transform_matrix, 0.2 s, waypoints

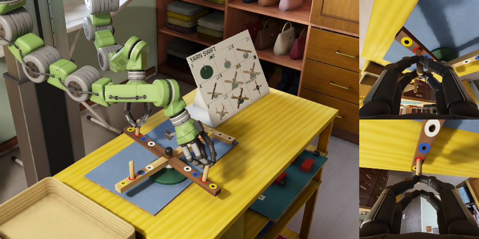R 799 -19 137, 55 14 -82, -25 97 0, 0, tips 19 -5 146, 18 7 146, -18 6 146, -18 -6 146. L 478 -4 137, 29 -30 -91, 71 70 0, 0, tips 18 5 146, 18 -7 147, -18 -6 147, -18 5 147. Base. Camera 1480 -918 987, -56 64 -53, 75 67 1
right matrix: -0.795 -0.249 0.552 0.799 -0.203 0.968 0.144 -0.019 -0.571 0.002 -0.821 0.137; gripper: 0.000; thumb: 0.019 -0.005 0.146; index: 0.018 0.007 0.146; middle: -0.018 0.006 0.146; ring: -0.018 -0.006 0.146
left matrix: -0.637 0.714 0.292 0.478 0.647 0.700 -0.302 -0.004 -0.420 -0.003 -0.908 0.137; gripper: 0.000; thumb: 0.018 0.005 0.146; index: 0.018 -0.007 0.147; middle: -0.018 -0.006 0.147; ring: -0.018 0.005 0.147
base: 0.000 0.000 0.000

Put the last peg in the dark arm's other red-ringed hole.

right matrix: -0.792 -0.249 0.557 0.798 -0.204 0.968 0.144 -0.019 -0.575 0.001 -0.818 0.139; thumb: 0.018 0.001 0.144; index: 0.018 -0.002 0.142; middle: -0.018 -0.001 0.143; ring: -0.018 0.002 0.143
left matrix: -0.634 0.714 0.297 0.477 0.647 0.700 -0.302 -0.004 -0.424 0.000 -0.906 0.137; thumb: 0.018 -0.001 0.143; index: 0.018 0.004 0.143; middle: -0.018 0.004 0.143; ring: -0.018 -0.007 0.142
